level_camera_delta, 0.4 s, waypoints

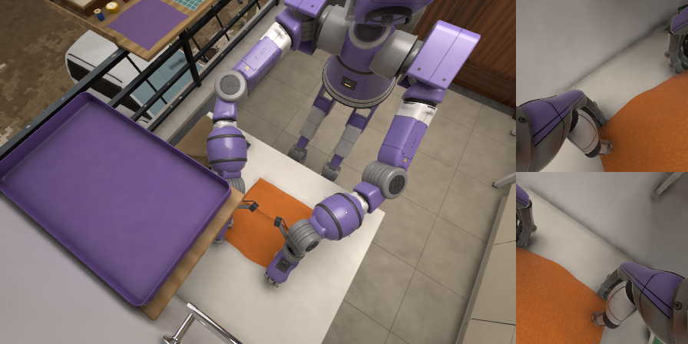R -122 921 178, 7 100 4, -56 7 -82, 29, tips 15 25 125, 21 70 126, 4 69 125, -13 70 121. L 46 922 68, 1 100 8, 56 -7 82, 30, tips 15 -24 124, 21 -69 125, 4 -69 125, -12 -70 122. Base. Camera 1739, -1 92 40, 100 1 0

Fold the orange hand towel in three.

R503503505503500498485t500508500i500490500m500492500r500494500 L503502504503500498488t500494500i500507500m500506500r500508500 B500500500
